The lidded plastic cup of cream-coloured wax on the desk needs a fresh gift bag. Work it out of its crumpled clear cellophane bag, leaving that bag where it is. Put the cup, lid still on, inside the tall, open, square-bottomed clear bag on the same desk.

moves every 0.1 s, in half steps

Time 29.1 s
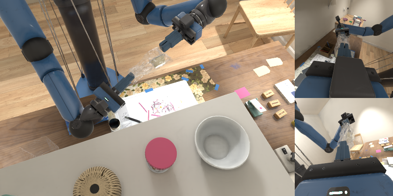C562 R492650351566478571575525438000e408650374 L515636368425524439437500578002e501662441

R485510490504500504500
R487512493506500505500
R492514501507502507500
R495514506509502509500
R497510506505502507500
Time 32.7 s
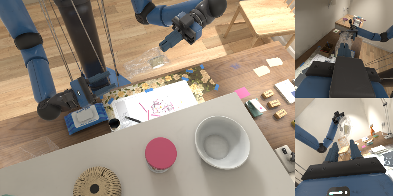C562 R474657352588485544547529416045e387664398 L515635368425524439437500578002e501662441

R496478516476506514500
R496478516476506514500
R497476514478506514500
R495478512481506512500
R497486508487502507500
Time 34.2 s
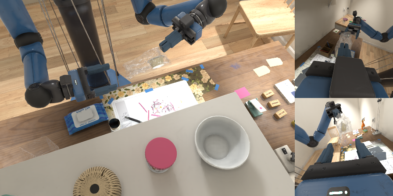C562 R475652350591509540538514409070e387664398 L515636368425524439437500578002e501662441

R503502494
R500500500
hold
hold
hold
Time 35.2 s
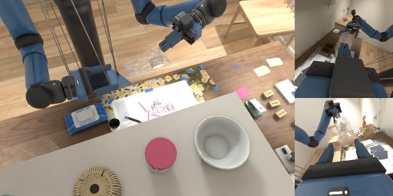C562 R477651350590512542540518410058e389663395 L515635368425524439437500578002e501662441

R516490502507492513460
R514490501507492513460
R514492503505494513463
R514494505507494511500
R516492506507494511500
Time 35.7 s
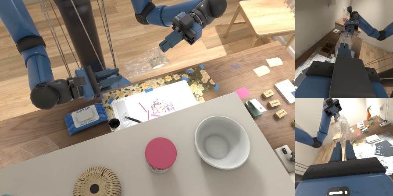C562 R481649351585519549543529414010e393661389 L515636368425524439437500578002e501662441

R517494508
R519496508500498502500
R519498510
R521500512
R521500512
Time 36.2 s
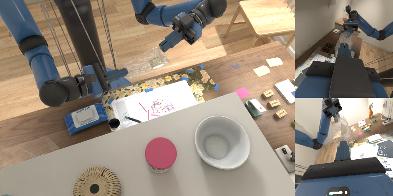C562 R487649354584521551544530415000e396660388 L515636368425524439437500578002e501662441

R517500510
R509500507
R504500502
hold
R500500500
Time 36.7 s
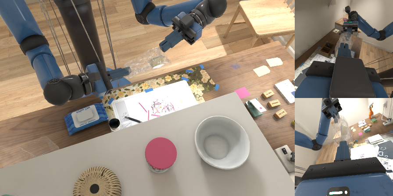C562 R489649355584521550544530415000e397660388 L515636368425524439437500578002e501662441

hold
hold
R504498504
R509498507
R509498507
R509498507
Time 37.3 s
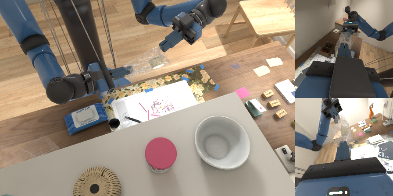C562 R491649356584521550544530415000e398660389 L515636368425524439437500578002e501662441

R509498507
R509500507
R506500505
hold
hold
hold
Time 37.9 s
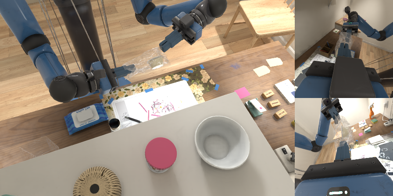C562 R493649357584521551544530415000e398660389 L515636368425524439437500578002e501662441

R506498505
R511498507
R513498507
R513500507
R513500507
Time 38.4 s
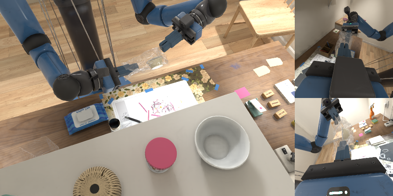C562 R495649359584521551544530415000e399659389 L515636368425524439437500578002e501662441

R512498505
R506498503
R502498502
hold
hold
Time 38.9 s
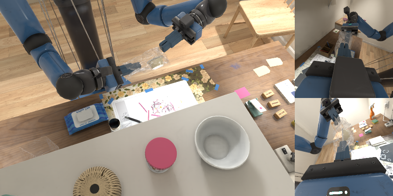C562 R497648359584521550544530415000e400659389 L515636368425524439437500578002e501662441

R508502503506502503500
R514502505512504505538
R516502506511504507500
R516500504509504507500
R512500503506504505500
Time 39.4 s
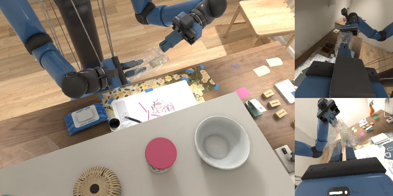C562 R501649360584521550539540417023e401659390 L515636368425524439437500578002e501662441

R508502503
R506500501
R506500499
R506500499
R506500501
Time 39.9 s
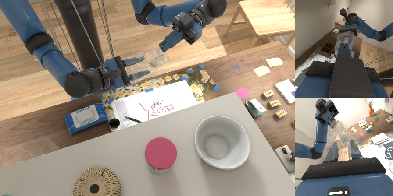C562 R502649360585521549538540417038e402659389 L515636368425524439437500578002e501662441

hold
R500500500
hold
hold
R508502503500496496500
R516504506501492494500
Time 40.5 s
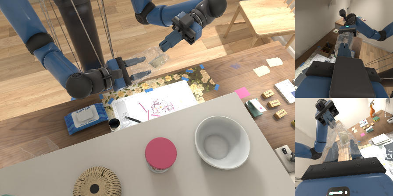C562 R504650361584519551541539418038e403658389 L515635368425524439437500578002e501662441

R517502508503492494500
R517502510503494494500
R517502510500494496500
R517502510
R517500510
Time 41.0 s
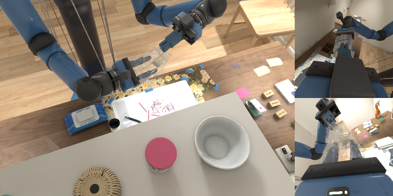C562 R509650363582516555546539420038e406657387 L515636368425524439437500578002e501662441

R515500512500500500500
R517500512
R517500510
R515500510
R515500510
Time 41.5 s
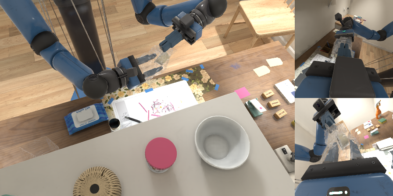C562 R513651366582516555546539420038e408656388 L515636368425524439437500578002e501662441

R509500507
hold
hold
R500498500
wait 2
R506498505500496496500
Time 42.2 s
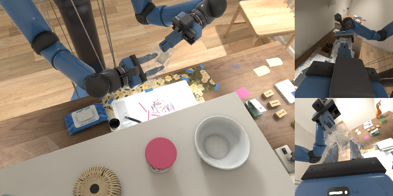C562 R514651367582516556547539421038e409656388 L515636368425524439437500578002e501662441

R511498509501492492500
R513498509501492492500
R513498509501492492500
R513496509501492492500
R513496509501492492500
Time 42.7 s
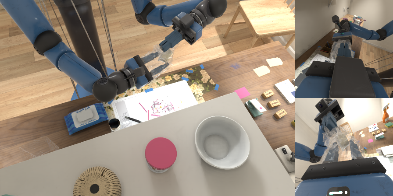C562 R518650369578509562555536425038e413654386 L515636368425524439437500578002e501662441

R513498509499492492500
R511498507499492494500
R508498505500496496500
hold
R500500502500500500500
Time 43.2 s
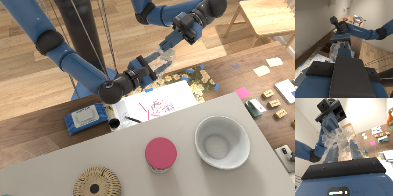C562 R520650370575505566561532428038e416651384 L515636368425524439437500578002e501662441

hold
hold
hold
hold
R506500505497498494500
R507498509491496485500
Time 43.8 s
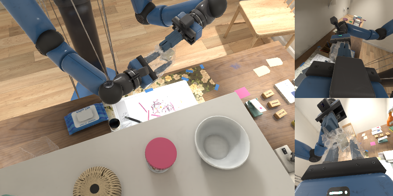C562 R520650371575504566562530428038e416651384 L515636368425524439437500578002e501662441

R509498513490496483500
R509500513491498485500
R509500513491498485500
R507500511491496485500
R503498506495498491500
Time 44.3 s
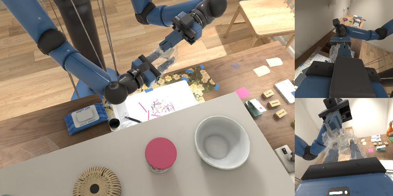C562 R523650374573499568568514428038e418650384 L515636368425525439437500578002e501662441

R502500504498500496500
hold
hold
hold
hold
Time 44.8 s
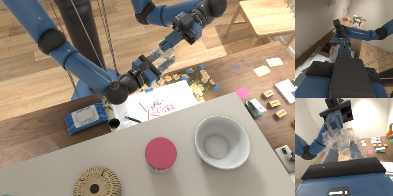C562 R523650374573498568568512428038e418650384 L515636368425525439437500578002e501662441

R500500500498500500490
R500500500498500500490
R500498502500500500490
hold
R500500502500500500490
R500500500500500500490
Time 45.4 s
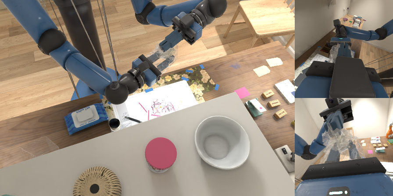C562 R523649374573498568568512428030e418650384 L515636368425524439437500578002e501662441

R500500500500500500490
hold
hold
hold
R493500493
R483502486
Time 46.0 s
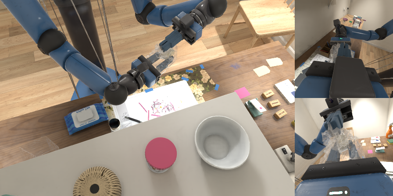C562 R522650373573498568568512428029e418650384 L515635368425524439437500578002e501662441

R480502482
R480500482
R480500482
R480502482
R482502482
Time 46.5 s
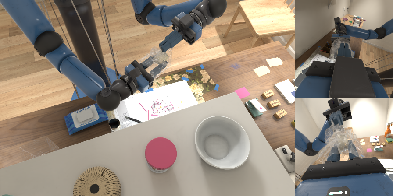C562 R516650368573498568568512428029e415651383 L514636368425524439437500578002e501662441

R480502484
R478504482
R476504479
R480502482
R484502484
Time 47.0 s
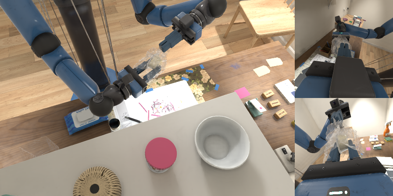C562 R511651363573498568568512428029e413651381 L514636368425524439437500578002e501662441

R489500489
R492500495
hold
hold
hold
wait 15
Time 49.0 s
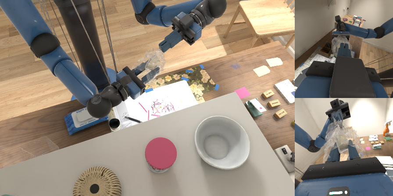C562 R510651362573498568568512428029e412651381 L514636368425524439437500578002e501662441

R485500488500502500500 L512498505500498500500
R472502481500506500500 L519498508500494500500
R464504478500506500500 L521498510500494500500
R464504478500504500500 L521498510500494500500
R462504476500504500500 L525496511500492498500
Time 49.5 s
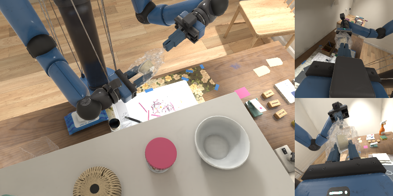C562 R504651358577499564564512424029e408653381 L518636369427525436434499575002e502662442

R462506476500506500500 L527496511500492498500
R458508474500506498500 L529494515500494500500
R457510471500504500500 L533492515498492500500
R459506472500506500500 L533494515498492500500
R462506476500506502500 L527496511498492502500
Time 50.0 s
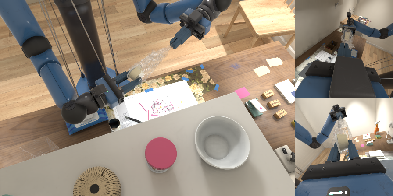C562 R495652352581499559559512420028e402656382 L524636372431525432430500571002e503662443

R462506476498506502500 L523496510498492502500
R464506478498506502500 L521496510500494500500
R466506478498504502500 L517496508500496500500
R472502479500504500500
R483500488
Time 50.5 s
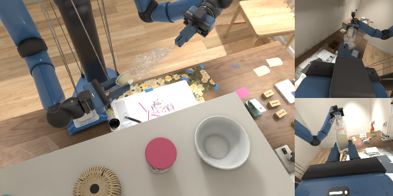C562 R486653346583500555555512417028e398657383 L528635373434525429427500568002e505662444

R492500495500502500500
hold
hold
hold
hold
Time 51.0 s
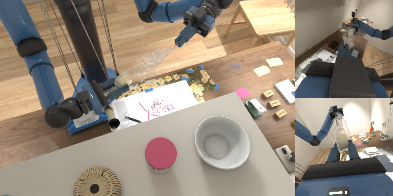C562 R486653346584500555554512417028e397658383 L528636373434525429427500568002e504662444

hold
hold
hold
hold
hold
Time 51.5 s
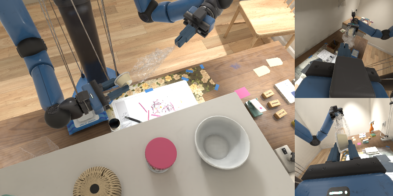C562 R486653346584500555554512417028e397658383 L528636373434525429427500568002e504662444

hold
hold
hold
hold
hold
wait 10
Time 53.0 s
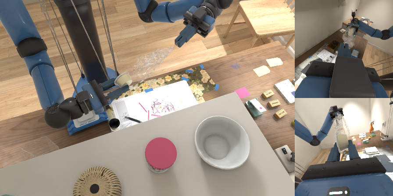C562 R486653346584500555554512417028e397658383 L528636373434525429427500568002e504662444

hold
hold
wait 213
R488514497510508505500 L499504488501490512500
R477528492517514512500 L499508474500482524500
R473532489521516514500 L499512470499480530500
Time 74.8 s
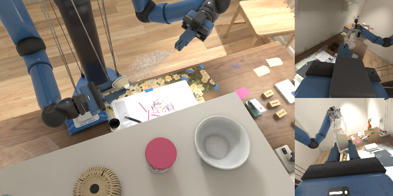C562 R483658344587501549547523415028e395659386 L528637369437517424422490562002e501663445

R473532487521516514500 L501514472501480530500
R473534487521518514500 L505514472503480530500
R475534487521518514500 L507518475503480530500
R475534489521516512500 L508522477503480530500
R475534489521516512500 L510522479503478530500
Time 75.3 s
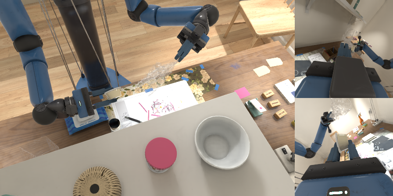C562 R476667341594504534529545416028e389663393 L529642362450502413418465546002e492665448

R475534487521518514500 L510522481503480528500
R473534487521518514500 L510524481505480529500
R473534489521516514500 L512528481505480529500
R473534489519516514500 L516532484505478529500
R473536487519518514500 L517534488505478531500
